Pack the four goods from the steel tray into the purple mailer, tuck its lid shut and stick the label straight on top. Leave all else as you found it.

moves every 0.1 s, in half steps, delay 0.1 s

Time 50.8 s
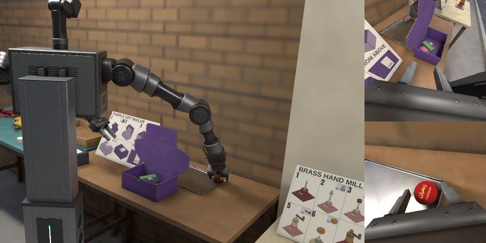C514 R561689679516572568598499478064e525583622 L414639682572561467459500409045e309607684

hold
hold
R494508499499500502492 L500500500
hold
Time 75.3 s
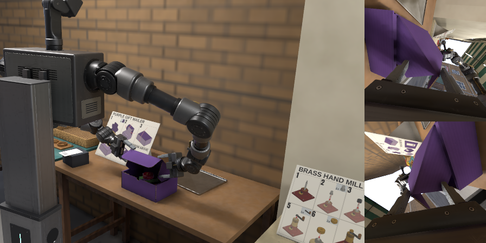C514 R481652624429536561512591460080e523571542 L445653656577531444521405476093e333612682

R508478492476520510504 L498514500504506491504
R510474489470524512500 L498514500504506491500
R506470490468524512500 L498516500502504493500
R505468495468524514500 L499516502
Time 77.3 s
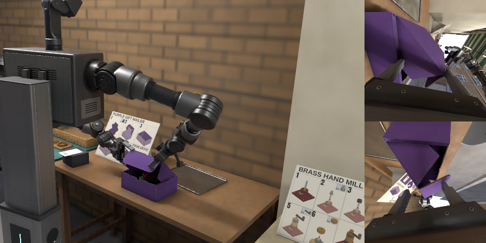C514 R475648628451566557452534419072e524566540 L444656656576526440511405472103e336611681

R509542512512492491494
R505544503518492489500e493526506
R497544495522492488497
R493542489518494491500
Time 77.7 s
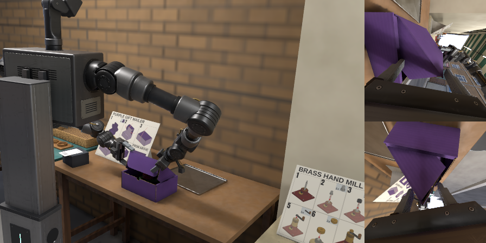C514 R476656629451562561458544421058e523571541 L444656656576526440511405473102e336611681

R491540488
R491534488497498503500
R491526490486500510500
R493520489474500519500
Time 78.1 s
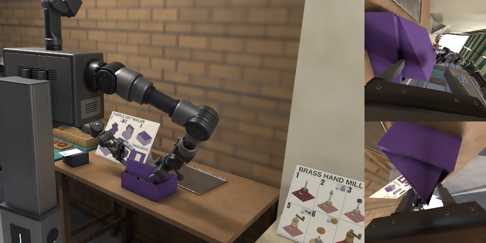C514 R474662627450560563461549422058e522575541 L444656656576526441512405473102e336611681

R494518491466500523503 L499508504
R494518491463500526500 L497496505
R494518491465500525504 L490482511
R493520489469500524500 L470476520
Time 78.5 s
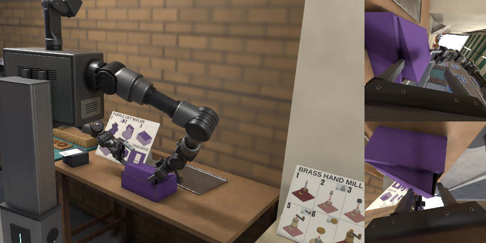C514 R473665625442563551455528415062e522576545 L444655656576526441512405473103e335611682

R492522492476498518500 L453474526
R492526492484498512500 L447482526
R492526494 L458486521
R497520495496500501500 L476494512
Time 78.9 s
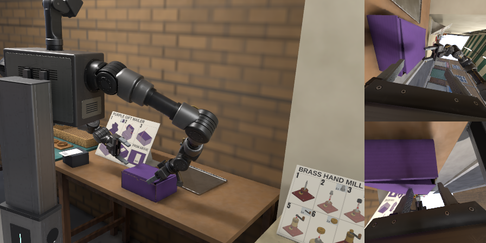C514 R471669624434562542454511412062e521580549 L436651661576527441512405472104e325610685

L493498504
hold
hold
hold
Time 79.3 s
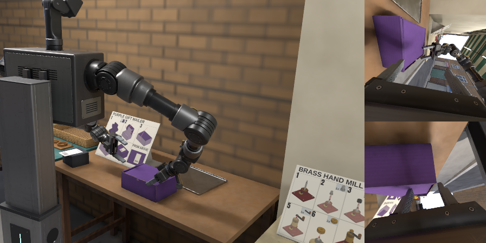C514 R471671623434563542454510412062e521581549 L434651662576527441512405472104e324609686

R501484498 L481498507500496502497
R505466497 L460494514500492502500
R513448493505496495500 L430494525501486504500
R514446490510490491493 L407494533499482502484
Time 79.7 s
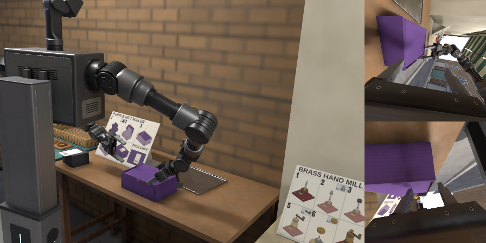C514 R472667623434563542454510412062e523577547 L430650664577528443515405472101e315610685

R518454489517482486500 L388498540499480504500
R518466491522478480488 L384500541499478504490
R523476492523476478500 L385500543499478504500
R523480492523476478495 L386502540499478504492
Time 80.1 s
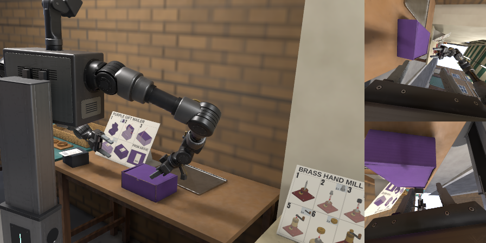C514 R476659621437565542466525409050e525569545 L409650671584531455521406475077e291608682

R523482492523474478500 L385504543499478504500
R520482491525474477496 L382506541499478504491
R520482491523476478500 L383506543499478504500
R519484493522478480496 L382504541499478504492
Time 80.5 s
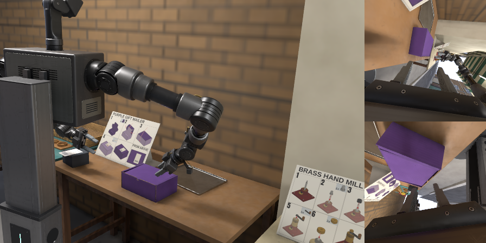C514 R480655619439568542486543411041e525564542 L387651679588534467528406479060e270601675

R516488498518482483500 L385506543499478504500
R513492503517484486493 L385508543499478504492
R511494510517482484500 L385508543499478506500
R512494516520478481492 L383508545499476506493
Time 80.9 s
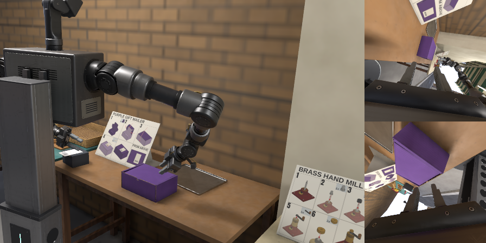C514 R483653619442569543503554416030e526562542 L364652687591536480534407484043e254591669

R514492517522476480500 L383508545499476504500
R516492517523476478492 L383512545499478504500
R516492517525476477500 L384512547499478506500
R514494517525476477494 L386516549499478506500
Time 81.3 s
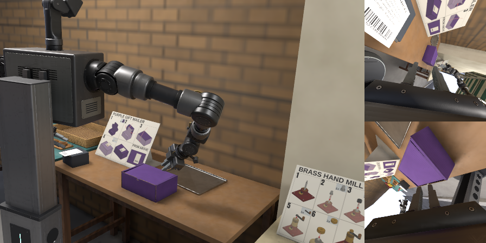C514 R486651622445571544523564427014e526561542 L342653696591540494539409490036e243580663

R515494519523474478500 L391518551501478504500
R515494519523474478495 L399524552501480504500
R515492519523476478500 L427526545501484504500
R516492517525476477500 L453526536499488502500
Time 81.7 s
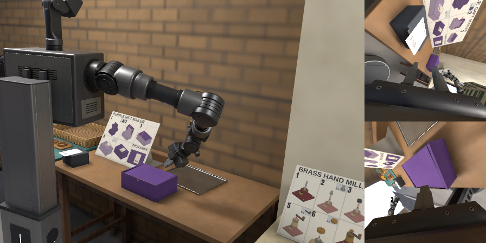C514 R489650626447571547545570444000e526561543 L321657705590543506543410495036e240576661

R516492517523476478500 L480516519
R516494517521478478500 L494506508500496502500
R512498514518482483500
R509500510514488488500 L502500500
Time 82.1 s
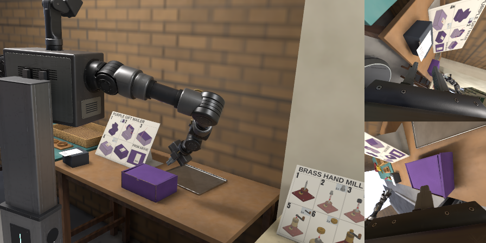C514 R491649629450571550562569463000e527561543 L317660709589544510544410498036e240577660

R503500505507494494500 L500500500500500500500
hold
hold
R500500500500500500500
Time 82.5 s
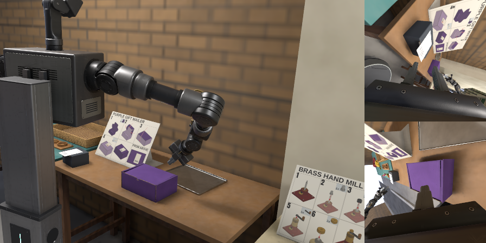C514 R492649630451571551566568468000e527561543 L317660709589544510544410498036e240577660

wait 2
L506508501499498494500
L515516502499496488500
L526530504499494478500
L532538504499494471497
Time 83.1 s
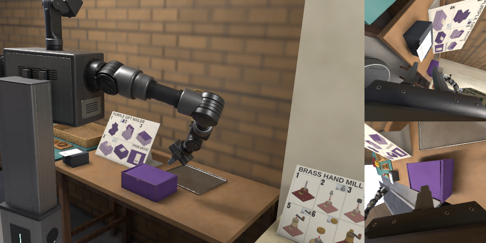C514 R492649630451571551566568469000e526561543 L319662709591540511540408499036e243583659

L538544503498492467500
L540542505499492469500
L540536505498492476500
L538528505498494482494
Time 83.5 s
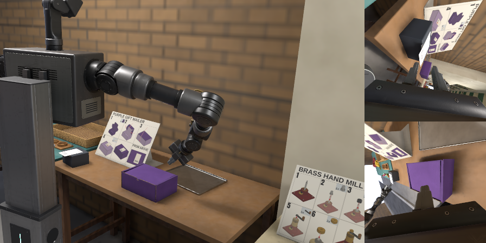C514 R492649630451571551566568468000e526561543 L326670710597520515520402501033e253599657

L538518505
L538512505499498494497
L534508506
L532506504
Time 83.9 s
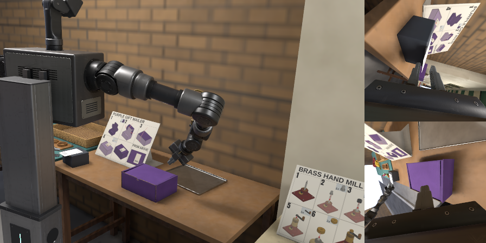C514 R492649630451571551566568468000e527561543 L333673711598514517514401502024e259605657

L521502503
L509500502
hold
L498500500500500500476
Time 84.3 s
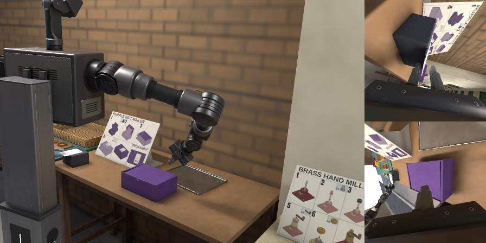C514 R492649630451571551566568468000e526562543 L337674711597514517514401503024e261606658

hold
L500500500
hold
hold
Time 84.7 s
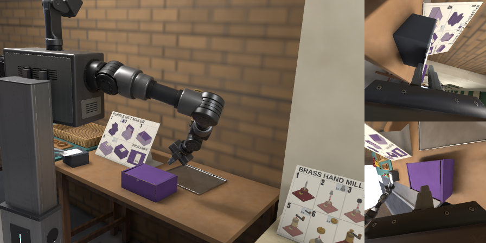C514 R492649630451571551566568468000e526562543 L337674712597514517514401503002e261606658

hold
hold
hold
L499484496505500503500
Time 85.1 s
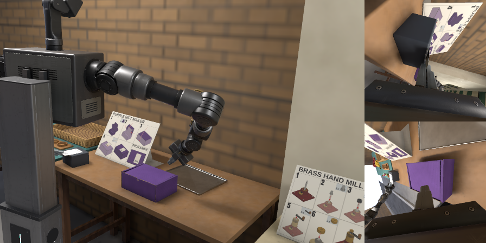C514 R492649630451571551566568468000e526562543 L337673712598513517513401504001e261606658

R501498498502498500500 L496468493
R501498498 L496450483
L496440474503502503500
L500434465
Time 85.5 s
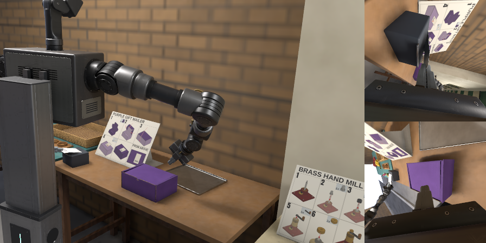C514 R492649630451570551566568470000e526561543 L336665709597514518514401502000e253601655

L505436464
L525452459500498500500
L547470456
L574486451
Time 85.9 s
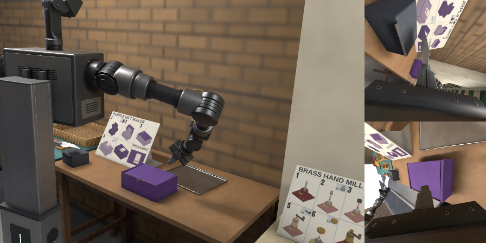C514 R492649630451570551566568470000e526561543 L341656701597515518515401502000e247595651

L596496446501498498500
L608502445
L610504444500496500500e538550487
L607504443
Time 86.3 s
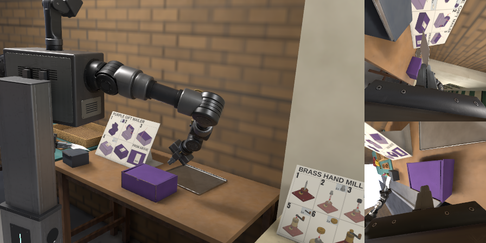C514 R492649630451570551566568470000e526561543 L360656691597514520514401501000e252603648

L609506440500496500500
L607504441
L608504438500496500500
L606500439
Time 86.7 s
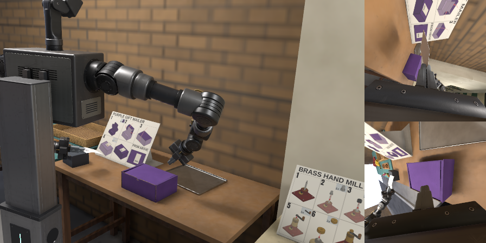C514 R492649630451570551566568470000e526561543 L381657680597514522514401501000e262614644

L606500437
L606498439500498500500
L608498436500496500500
L608498438
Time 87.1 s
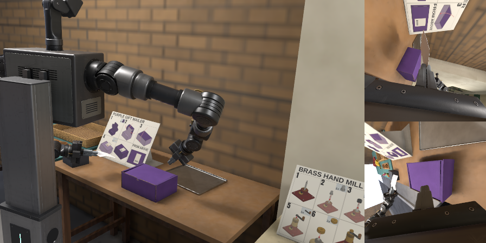C514 R492649630451570551566568470000e527561543 L401657668596514524514401502000e277625637

L606498439
L607498443500496500500
L607498443
L609498442498496500500
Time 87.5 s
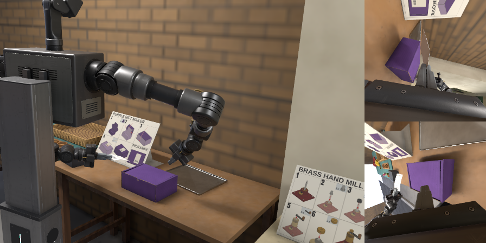C514 R492649630451570551566568470000e526561543 L422656657596514526514401502000e295632629

L610498444
L610500446500498502500
L608500447500498502500
L608504447500496500500
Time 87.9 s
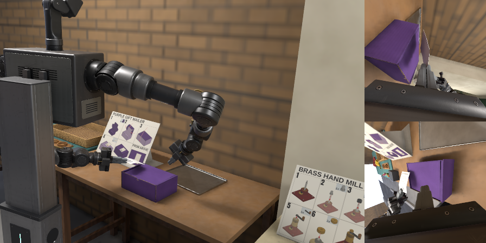C514 R492649630451570551566568470000e526561543 L444656647595514527514401502000e315636621

L601506450
L579506460
L554506470500498502500
L525504486
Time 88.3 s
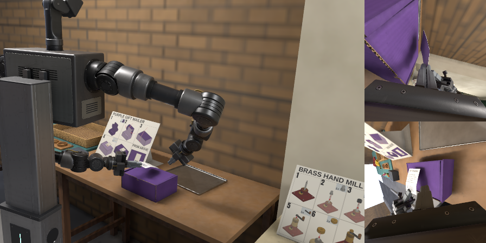C514 R493649630451570551566569470000e526561543 L460657639595514529514401503000e332635615

L509502494
hold
hold
hold
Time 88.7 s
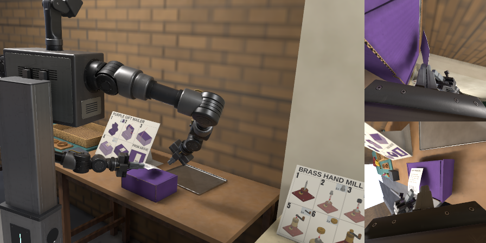C514 R492649630451570551566568470000e526561543 L461658638595514529514401503000e334634614

R489508513 L498510500498498499500
R476518529 L498522500496496499500
R460532553498500500500 L498532499496496499500
R447542571e492566562 L498532500e510498506
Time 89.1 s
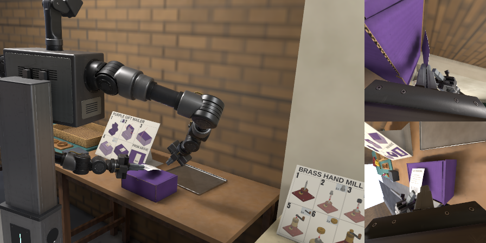C514 R489652634451570551566569469000e526567547 L461661638594514531514401505000e335634613

R436550582e488576575 L498530500500498500500e510500514
R436552582 L500526502e508500517
R442554572 L500516500
R452554555
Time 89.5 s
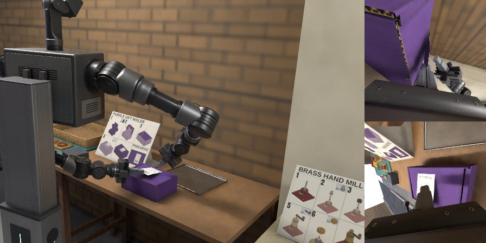C514 R477662650450571550566569469000e523581561 L461666638594514532513401505000e336634615

R469544532
R485532514
R495522503
R498518500
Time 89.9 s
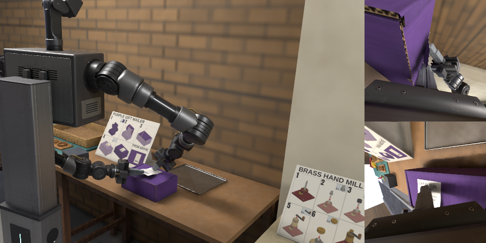C514 R472669654450571550566568469000e520588566 L461666638594514532513401505000e336634615

hold
R500510500
hold
hold
L500500500500500500514
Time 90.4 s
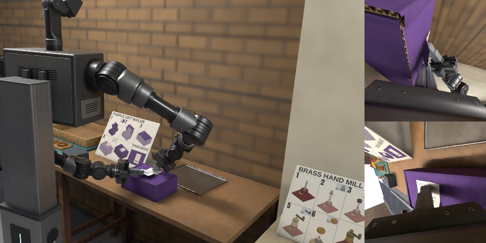C514 R472669654450570551566569470000e519588566 L461666638594514532513401505000e336634615

hold
hold
hold
R500508500 L492498500
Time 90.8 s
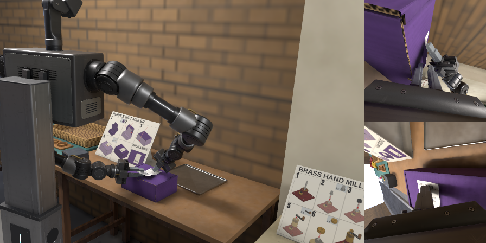C514 R472669654450570551566569470000e519588566 L461666638594514532513401505014e336634615

R500506500 L476494494
L454490489502502500507
L432486482503506503500
L418482483504512509515
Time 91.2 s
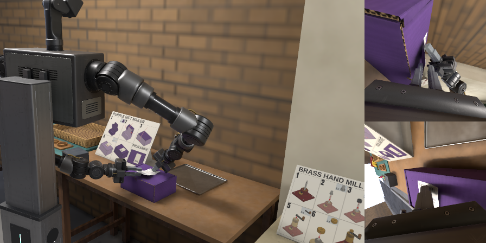C514 R472669654450570551566569469000e519588566 L454664636594515530514401504014e328635615

L423478498508518517500
R500500498 L432476508512524522511
R497490495 L435476514514526523500
R487486481 L433476514514526525509
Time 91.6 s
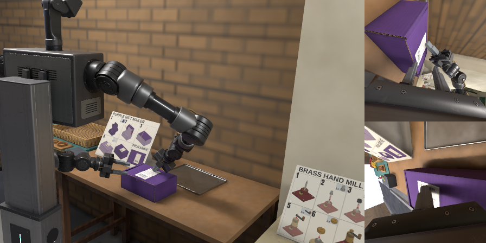C514 R472669654450571551566568469000e520588566 L440660636595526519527404495039e311635624

R470490460 L433474510513526526500
R464500453 L431472511512526524508
R475512467 L433474510512526524500
R491516490 L443480512511524520504
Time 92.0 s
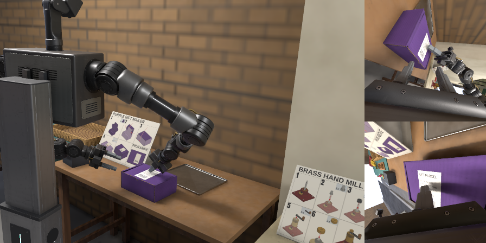C514 R467668647451571551566568469000e520587561 L426655638592540506540410481056e298632639

R498516500 L459486510508518515500
L475492508504512509500
hold
R500506500
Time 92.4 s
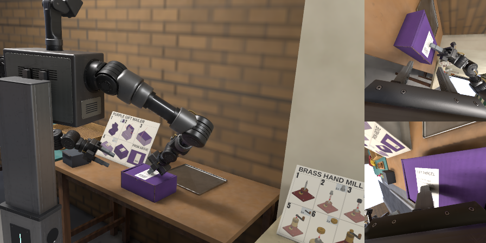C514 R467670647450571551566569469000e519588561 L420653639589546500545414474060e294629648

hold
R500500498
R494490493
R485486479 L500500500
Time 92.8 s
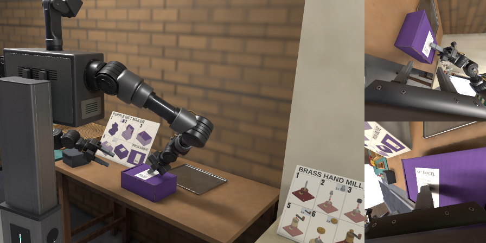C514 R467669646450571551566568469000e520587561 L421653640589546499545414474060e294629648

R468490461
R467502457
R476512469
R491516488
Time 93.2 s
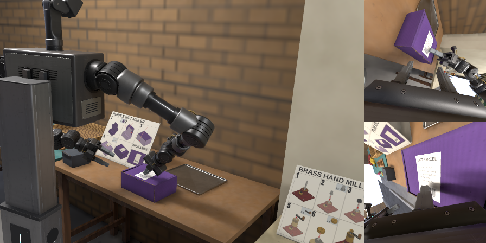C514 R461669639451571550566568469000e519587556 L420653639589546500545414474060e294629648

R498514499
hold
R500506500
hold
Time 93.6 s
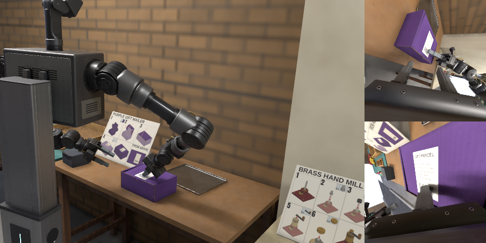C514 R461670639450570551566569469000e519587556 L420653639589546500545414474060e294629648

hold
hold
R504490499
R509472494498500500510
R525448484
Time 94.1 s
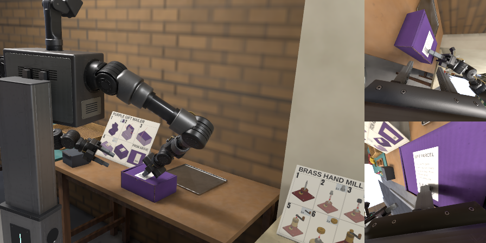C514 R462668639450571550566568469000e520586555 L421653640589546499545414474060e294629648

R542434469500500500528
R559434457
R572440449500500500529
R577444446
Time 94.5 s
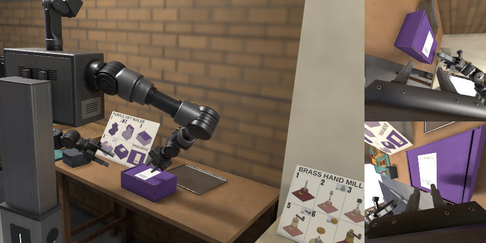C514 R472656631451571550566568469042e524572547 L420653639589546499545414474060e294629648

R577448444500498500521
R577448446
R570452450500500500509
R554462462
